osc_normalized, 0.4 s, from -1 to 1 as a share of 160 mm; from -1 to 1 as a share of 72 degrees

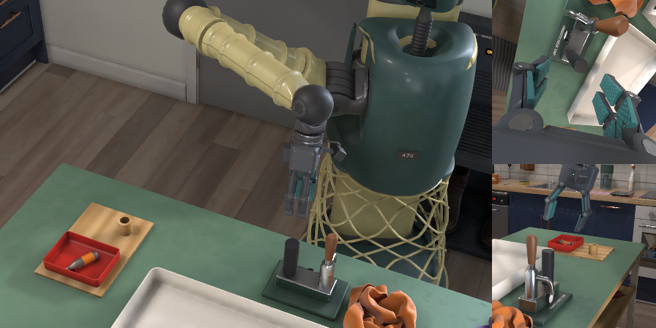R 655 -318 1094, 27 -4 -96, 94 -20 27, 74. Camera 1939 -402 2323, -75 -2 -66, -6 100 4

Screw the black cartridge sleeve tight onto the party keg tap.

[-0.210, 0.033, 0.143, -0.124, -0.160, 0.233, -0.39]
